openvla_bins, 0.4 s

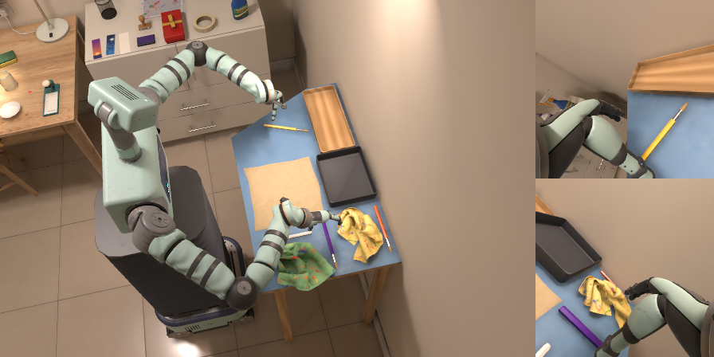R 189 155 1638, 26 47 84, 95 -29 -12, 81, tips 13 -10 103, 18 89 104, 3 90 105. L 38 -269 1911, 5 61 79, -33 76 -56, 81, tips 13 10 103, 18 -89 104, 3 -90 105. Base. Camera 1616, -9 -52 -85

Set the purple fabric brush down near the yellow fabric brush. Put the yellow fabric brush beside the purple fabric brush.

128 128 128 128 128 128 255 128 128 128 128 128 128 128 128 128 136 130 128 147 133 123 255 128 128 128 128 128 128 128 128 128 128 128 128
